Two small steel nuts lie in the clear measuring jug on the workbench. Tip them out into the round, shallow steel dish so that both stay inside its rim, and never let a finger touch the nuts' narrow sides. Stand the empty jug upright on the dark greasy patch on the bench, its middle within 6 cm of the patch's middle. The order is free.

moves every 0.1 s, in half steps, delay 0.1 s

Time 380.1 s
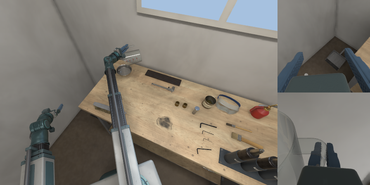C555 R476662474548511587487403519010e455655393 L352691355469557576593500538080e381655283

R568522413504498535500
R568518413504498533500
R569516410505500532500
R569516409505500532500
R567516411503500531500
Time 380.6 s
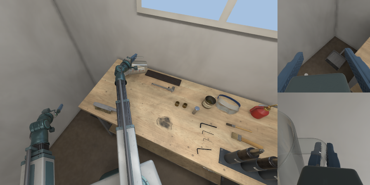C555 R494668452542521589518403514010e474655369 L352691355469557576593500538080e381655283

R567516411503502531500 L499496498
R567516411502502529500
R567518411500502530500
R567518411500502530500
R567520411500502528500
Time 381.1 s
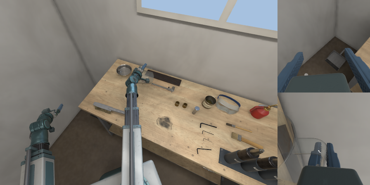C555 R511673429535529589544411512010e492655346 L352691355469557576593500538080e381655283

R569522410498502529500
R569524410496500529500
R565526412494500530500
R565526412494500530500
R565526412492498531500
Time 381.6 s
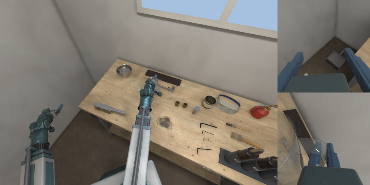C555 R528679408528539588564424513010e507655328 L352691355469557576593500538080e381655283

R567526411492498531500
R565524412492498531500
R564522413493498533500
R564520413492498535500
R564520413490500538500
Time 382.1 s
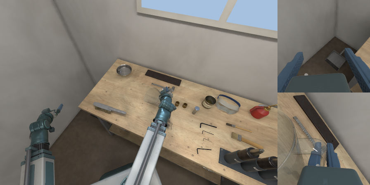C555 R547687383511551585584449519010e531655306 L352691355469557576593500538080e381655283

R562518413490500538500
R557514417490498538500
R551512426490498538500
R546510434489498538500
R536506446490498536500
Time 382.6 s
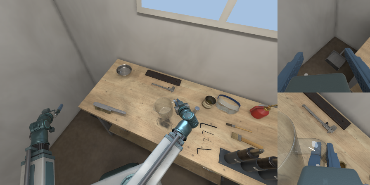C555 R562691362491558581595482524010e552655293 L352691355469557576593500538080e381655283

R526502461491500529500
R516500475493500522500
R509498484495500515500
hold
hold
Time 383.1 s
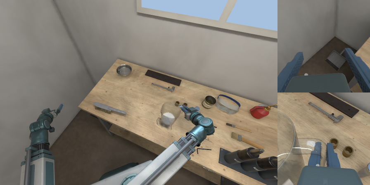C555 R567692354478559578597503525010e561655290 L352691355469557576593500538080e381655283

hold
R499502498 L499502498
R499514498499500503500e503516501 L499516498e500516500
R499532498e503532501 L500532500e501532502
R499546498e501544502 L500548500e499544503
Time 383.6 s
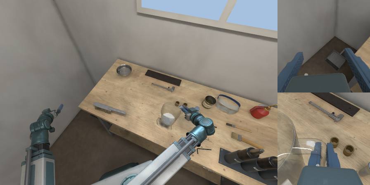C555 R567694354478559577597504525010e562658290 L353693354469557576593500538080e381658283

R499554498e499546503 L499554498e499546503
R499554498e499546503 L499554498e499546503
R499546498e500546500 L499546498e500546500
R499530498e500540496 L499532498e500540496
hold
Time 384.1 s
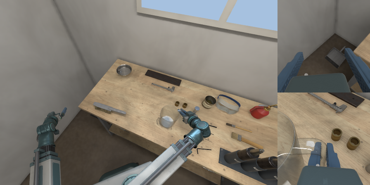C555 R567707354478560577597504525010e562670290 L353706355469558576593500538080e381670283

hold
hold
hold
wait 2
R497500499 L499500498
R497502499 L499502498
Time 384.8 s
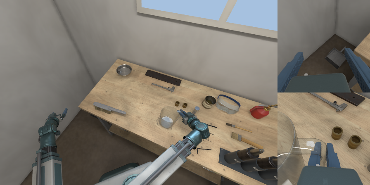C555 R567708354478559577597504525010e562671290 L353707355469557576593500538080e381671283

R499504498 L499504498
R499504498 L499506498
R499504498 L499506498
R499504498
R499496498 L499498498
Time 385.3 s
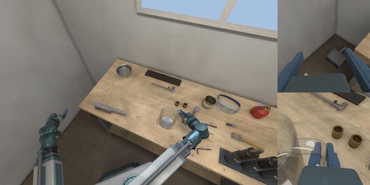C555 R567709354477559577597504525010e562672290 L353708354469557576593500538080e381672283

hold
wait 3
R499498498500500500528
hold
hold
hold
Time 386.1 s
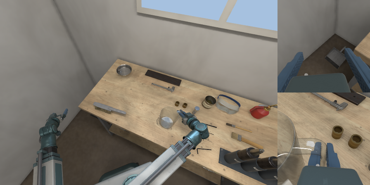C555 R567709354478559577597503525016e562672290 L353708354469557576593500538080e381672283

hold
hold
hold
R501498491
R503498480
R511498460
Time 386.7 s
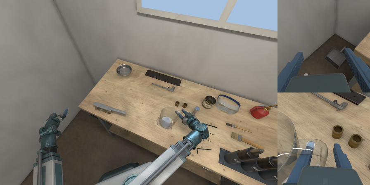C555 R568709353478559577597504525038e562672289 L353708354469557576593500538080e381672283

R516498441
R520496427
R521498420500500500515
R523498413
R524498410500500500540
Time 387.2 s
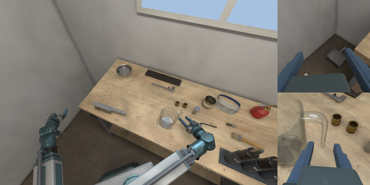C555 R573709336478559577597504525038e565672274 L353708354469557576593500538080e381672283

R522498415
R521500424500500500540
R515500443500500500534
R510500462
R504500482
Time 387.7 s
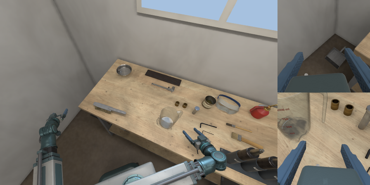C555 R578709318478559578597504525075e568672262 L353708354469557576593500538080e381672283

hold
hold
hold
R499498498500500500500
hold
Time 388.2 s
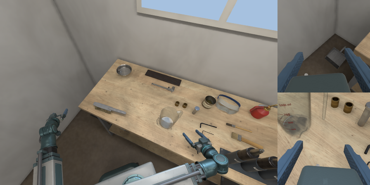C555 R578709316478559577597504525080e568672260 L353708354469557576593500538080e381672283

hold
hold
hold
hold
hold
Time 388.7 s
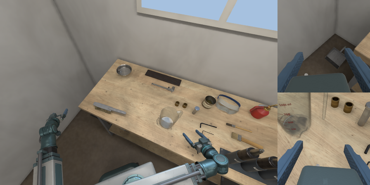C555 R578709316478559577597504525080e568672260 L353708354469557576593500538080e381672283

done
